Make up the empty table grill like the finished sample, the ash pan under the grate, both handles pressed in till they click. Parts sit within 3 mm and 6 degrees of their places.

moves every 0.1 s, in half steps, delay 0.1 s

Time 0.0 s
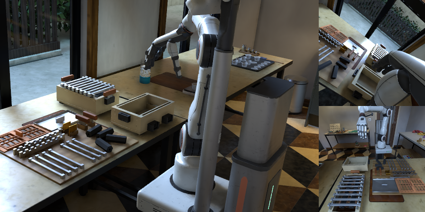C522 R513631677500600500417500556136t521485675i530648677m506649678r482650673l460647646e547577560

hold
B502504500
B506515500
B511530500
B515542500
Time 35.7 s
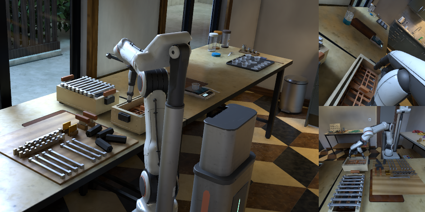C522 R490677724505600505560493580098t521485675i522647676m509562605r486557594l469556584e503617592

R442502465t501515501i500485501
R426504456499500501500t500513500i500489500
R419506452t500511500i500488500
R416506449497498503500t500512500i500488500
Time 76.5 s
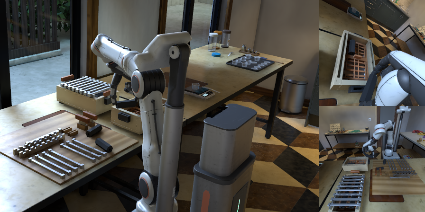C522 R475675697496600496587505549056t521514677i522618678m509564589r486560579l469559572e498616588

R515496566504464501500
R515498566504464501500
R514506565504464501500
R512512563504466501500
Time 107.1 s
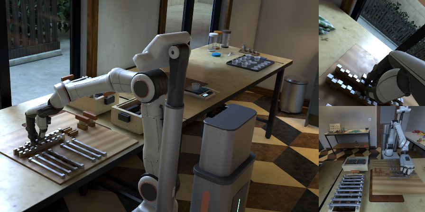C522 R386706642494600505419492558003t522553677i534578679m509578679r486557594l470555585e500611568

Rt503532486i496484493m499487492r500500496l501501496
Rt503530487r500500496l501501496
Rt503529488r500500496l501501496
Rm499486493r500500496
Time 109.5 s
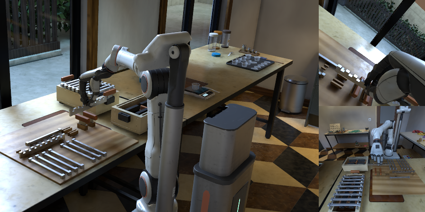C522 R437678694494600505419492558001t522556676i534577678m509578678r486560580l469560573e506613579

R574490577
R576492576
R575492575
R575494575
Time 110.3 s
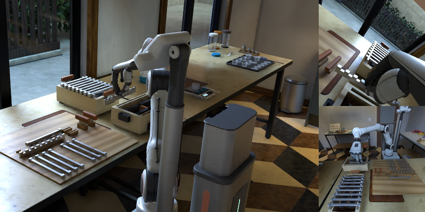C522 R471677728494600504419493558001t522556676i534577678m509578678r486560580l469560573e511625607

R560508559
R543516542
R525520523
R509512508
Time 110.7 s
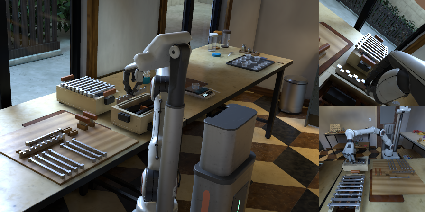C522 R481682738494600504419493558001t522556676i534577678m509578678r486560580l469560573e514632617

hold
hold
hold
hold
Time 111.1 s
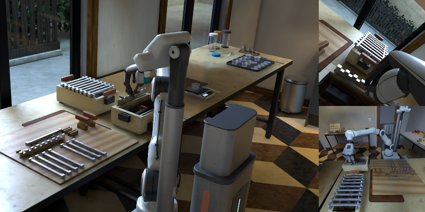C522 R481682738494600505419492558001t522556676i534577678m509578678r486560580l469560573e514632617

hold
R500494494
hold
R498494496
hold
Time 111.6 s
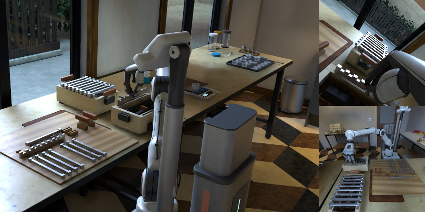C522 R481682738494600505419492558001t522556676i534577678m509578678r486560580l469560573e514632617

hold
hold
R503496497502500504500
R504498498502498513500
R503498500501498514500
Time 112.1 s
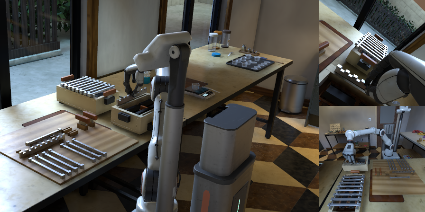C522 R481682738492600505419490558001t522556676i534577678m509578678r486560580l469560573e515632617

R501498499
R500500497
R500502497
R500504497
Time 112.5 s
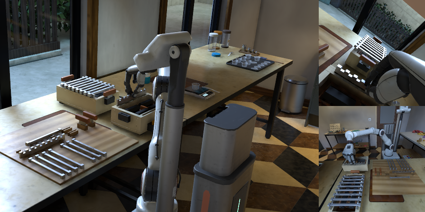C522 R480683738487599505419486557001t522556676i534577678m509578678r486560580l469560573e516632617

R500504497
R500504497
R501504499
R503504497
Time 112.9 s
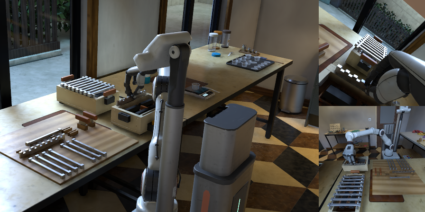C522 R480685738487599505419486557001t522556676i534577678m509578678r486560580l469560573e516632617

R501504496
R500502497
hold
hold
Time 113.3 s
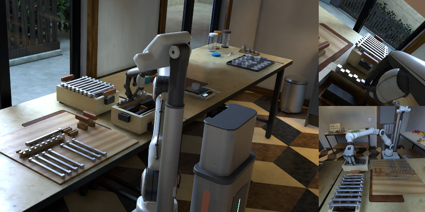C522 R481686738487599505419486557001t522556676i534577678m509578678r486560580l469560573e516632617

hold
R500500497t501514495i498492497m499492496
Rt501500500i500499500m500499500
Rt500499500i500501500m500501500
R501498499t500499500i500502500m500502500
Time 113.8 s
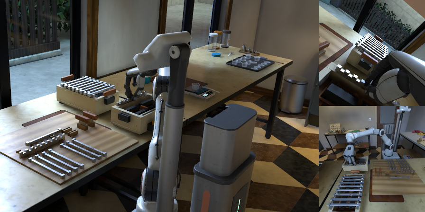C522 R480686738487599505419486557004t522554676i534578679m509579678r486560580l469560573e516632617

R501496499t500499500i500502500m500502500
R500492497t500498500i500503500m500503500
R500472497t500495500i500506500m500505500r500500504l501498503
R498454496t500496500i500504499m500503500r500498505l500498504
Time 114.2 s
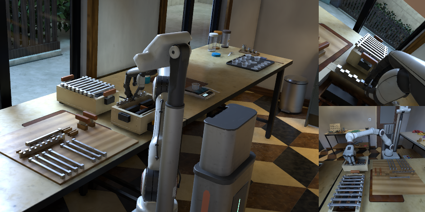C522 R480684738487599505419486557010t522551676i534582679m509583678r486560580l469559573e516632617

R490454485r500497511l501497508
R475468468r500498508l500499504
R458480448r500500506
R447488431500500497500r500500503l500500502
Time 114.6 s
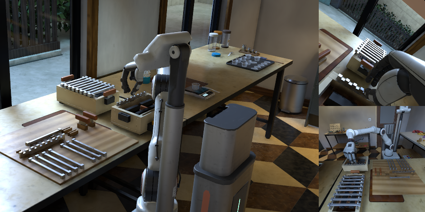C522 R475677732487599505419486557014t522549676i534585678m509585678r486557591l469557580e514627611

R435496420r500500503
R433500416500500497500
R432504415l501500502
R432502415l501500502
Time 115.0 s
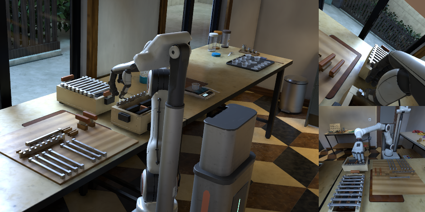C522 R461678714489599506419488558014t522549676i534585678m509584678r486557594l469556582e510617594

R432506418499500499500
R432508418l500499502
R432510415499500499500
R433508416
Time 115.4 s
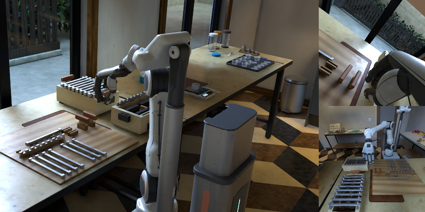C522 R445680697490599505419489558014t522549676i534585678m509584678r486557594l469555585e508613579

R429510415499498499500
R430512416
R435514417500500497500
R435514417
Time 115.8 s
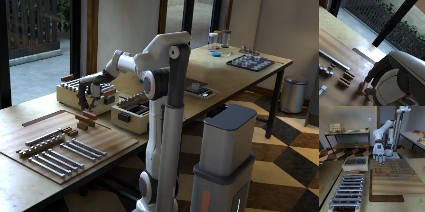C522 R430683679492600505419490558014t522549676i534585678m509584678r486557594l469555585e509611568

R430514416
R433516419
R433518419499500499500
R433518416
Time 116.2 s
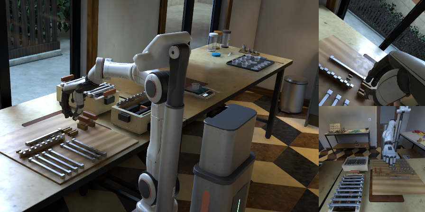C522 R415687661493600505419491558014t522549676i534585678m509584678r486557594l469555585e511610562

R432520418
R433522419499498499500
R438526423
R447528434
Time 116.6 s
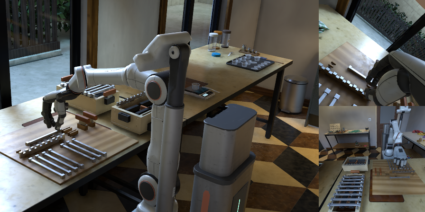C522 R400692644495600505419493558014t522549676i534585678m509584678r486557594l469555585e511610561

R461528450
R476524470
R491516486
hold
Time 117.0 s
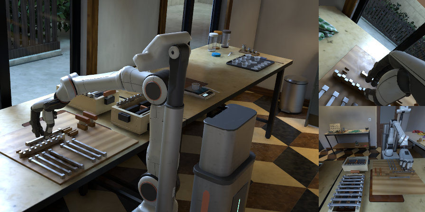C522 R394697636495600505419493558014t522549676i534585678m509584678r486557594l469555585e509610561

hold
hold
hold
hold
R503500503
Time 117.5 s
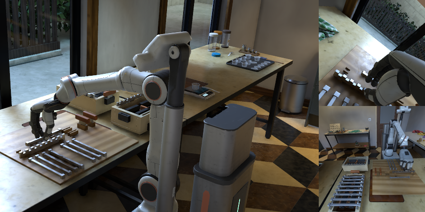C522 R394697636494600505419492558014t522549676i534585678m509584678r486557594l469555585e510610561

hold
hold
hold
R501516501
R501536501
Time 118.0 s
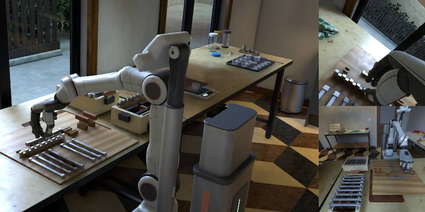C522 R394698637494600505419492558014t522549676i534585678m509584678r486557594l469555585e509610562

R500542500
R501534499
R501518499
hold
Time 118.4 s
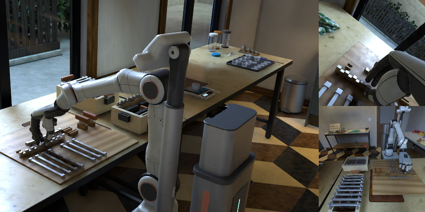C522 R394706637494600504419493558014t522549676i534585678m509584678r486557594l469555585e507610563

hold
Rt500502500i500498500m500497500
Rt500504500i500496500m500495500
Ri500496500m500494500
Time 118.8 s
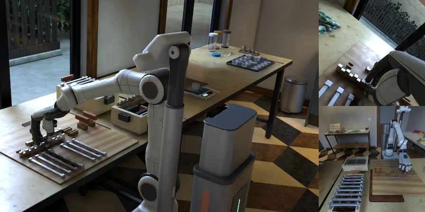C522 R394706637494600505419492558011t522550676i534583678m509582678r486557594l469555585e507610563

Rt499504500i500495500m500494500
Rt499504500i500495500m500499499
Rt500499500i500495500m500501499
Rt500501500i500499500m500497499
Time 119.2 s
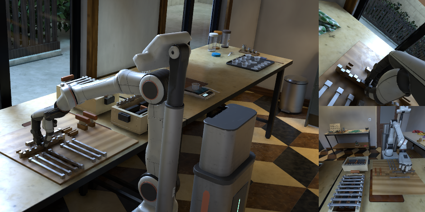C522 R394706637494600505419492558005t521553677i534578679m509580678r486557594l469555585e507610563

Rt501512496i498495498m499491497r500500498l501501498
Rt502525491i497490495m499487494r500500496l501501496
R503500500t503531487i497486494m499484492r500500496
Rt503529488r500500496l501501496
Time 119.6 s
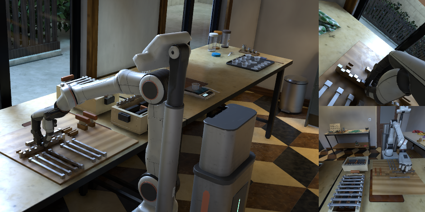C522 R394706637494600505419492558001t522555676i533577677m509578678r486557590l470556581e507610563

Rr500500496l501501497
Rm498484492r500500496l501501497
Rr500501496l500501497
hold
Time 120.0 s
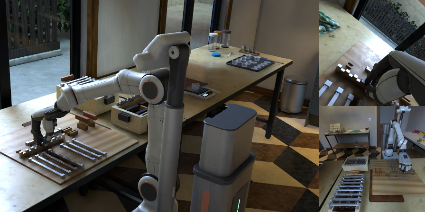C522 R394706637494600505419492558001t522555676i534577677m510578678r486557586l470558577e507610563

R501496499r499501496l500501497
R501476499
R504452501r499501497l500501497
R517434511
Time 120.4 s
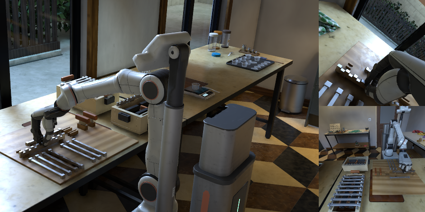C522 R394702637494600505419493558001t522555676i534577677m510578678r486558582l469559574e509610562

R532432521r500502498l500501498
R554438536
R571446550
R581456556r500502499
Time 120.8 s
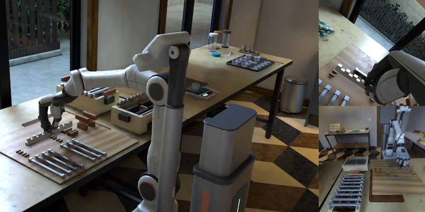C522 R405689644494600505419492558001t522555676i534577677m510578678r486560580l469560572e514610558

R586464558
R587472559
R587476559
R589478560
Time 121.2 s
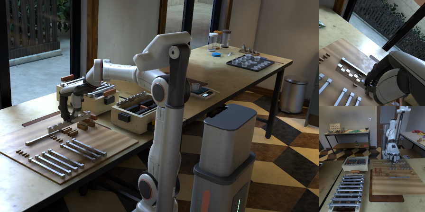C522 R424683656493600504419492557001t522555676i534577677m510578678r486561579l469560572e516610555

R590478559
R591480560
R590484562
R590486562
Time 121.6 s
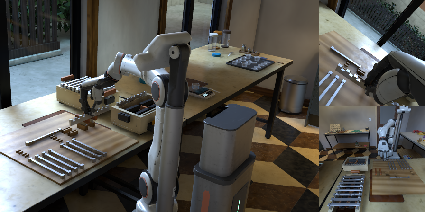C522 R443679669493600505419492557001t522555676i534577677m510578678r486561579l469560572e515610556

R589488560
R587488559
R589490560
R591492560m498483491
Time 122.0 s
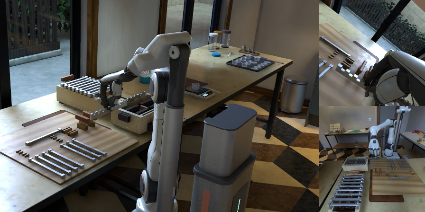C522 R463677682493600505419492557001t522555676i534577677m510578678r486561579l469560572e513610563

R590494559
R587494559
R589494560
R590496559
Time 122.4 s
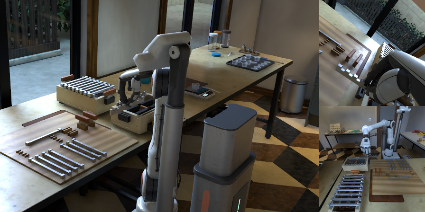C522 R483676695494600505419492557001t522555676i534577677m510578678r486561579l469560572e514611575

R588498558
R590500559
R586502558
R577506552
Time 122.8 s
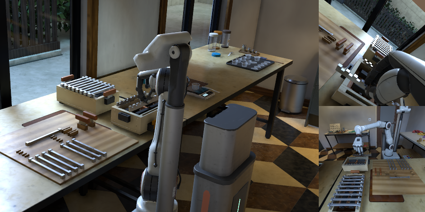C522 R502677708494600504419492557001t522555676i534577677m510578678r486561579l469560572e519616589

R564512543
R542518525
R522522512
R507514504
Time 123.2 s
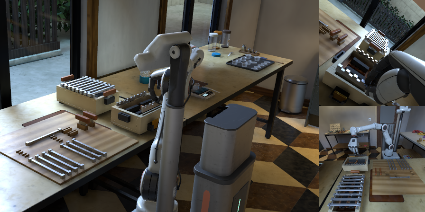C522 R513681715494600504419493558001t522555676i534577677m510578678r486561579l469560572e523619597

hold
hold
hold
hold
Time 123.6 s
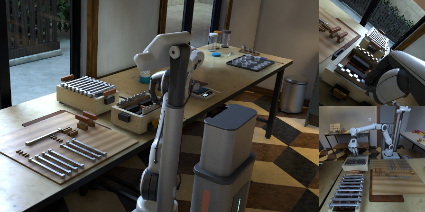C522 R513682715494600505419493558001t522555676i534577677m510578678r486561579l469560572e523619597

hold
R497496494
hold
hold
hold
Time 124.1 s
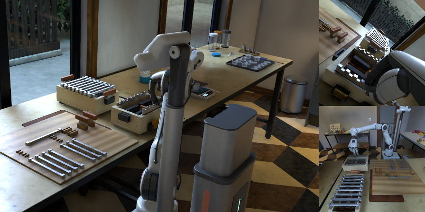C522 R513682715494600505419493558001t522555676i534577677m510578678r486561579l469560572e523619597

R499496499501498501500
R499496499502498504500
R500498500500496506500t502527489i497488495m497482490
R500500500500496506500
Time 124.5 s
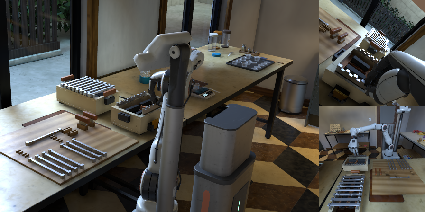C522 R512682715492600505418491557001t522555676i534577677m510577678r486561579l469560572e523620598

R500500500500498506500
R499498499
R499500499t501528489m500485492
R500504497
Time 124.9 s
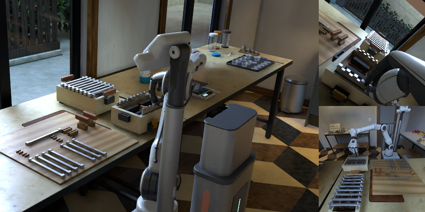C522 R512683716489599505417488555000t522555676i534577677m507576677r486561579l469560572e524620598

R500508497
R500506497
R499506499
R500506497
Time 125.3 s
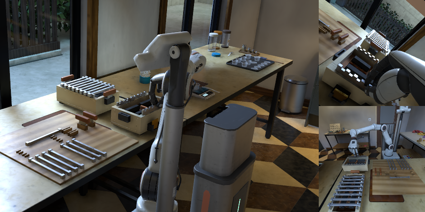C522 R512685715489599505417488555000t522555676i534577677m507576677r486561579l469560572e524620598

R500504497
hold
hold
R499500499t500521492i498491496m500488494
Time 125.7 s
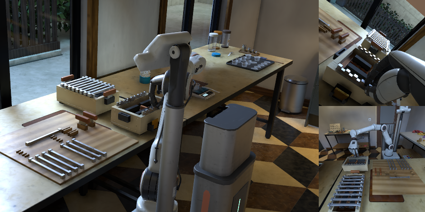C522 R512686715489599505417488555000t522555676i534577677m507576677r486561579l469560572e524620598

Rt500507498i499497499m500496498
Rt500499500i500501500m500501500
R501498499t500499500i500502500
R501496499t500499500i500502500m500502500
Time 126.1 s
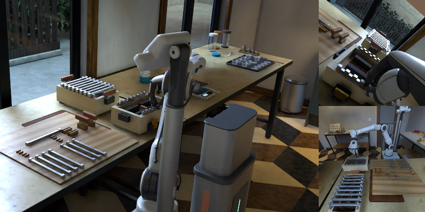C522 R512686715489599505417488555004t522553677i534579678m507578678r486561579l469560572e524620599

R500492497t500499500i500502500m500502500
R499474499t500496500i500504500m500504500
R496456496i500503500
R480458489t500498500m500503500r500499502l500499502
